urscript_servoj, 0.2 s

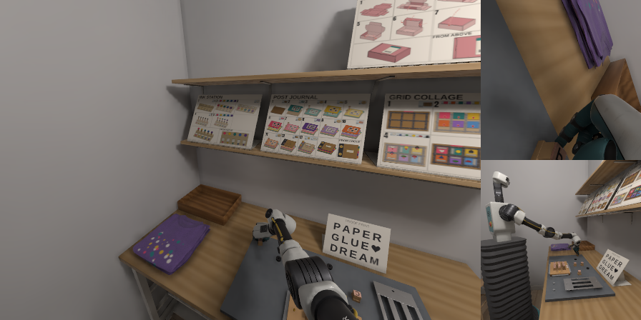R joints 53 13 30 45 -58 -99, 666 -296 47, 37 -16 -91, 40 92 0, 8, tips 15 31 125, 16 63 126, 6 44 75, -10 40 66, -21 39 59. Torso joints 456. Base. Camera 83 -29 757, 90 -24 -37, -26 -96 0
servoj([0.9167, 0.2212, 0.5273, 0.7873, -1.0107, -1.7217])
rq_move(234)
set_thumb([0.015, 0.031, 0.125])
set_index([0.016, 0.063, 0.126])
set_middle([0.006, 0.044, 0.075])
set_ring([-0.010, 0.040, 0.066])
set_little([-0.021, 0.039, 0.059])
set_torso([0.456])
set_base([0.000, 0.000, 0.0000])

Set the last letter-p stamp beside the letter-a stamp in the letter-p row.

servoj([0.9158, 0.2210, 0.5281, 0.7867, -1.0109, -1.7209])
rq_move(255)
set_thumb([0.015, 0.035, 0.123])
set_index([0.016, 0.059, 0.124])
set_middle([0.006, 0.044, 0.074])
set_ring([-0.010, 0.040, 0.065])
set_base([0.000, 0.000, 0.0001])
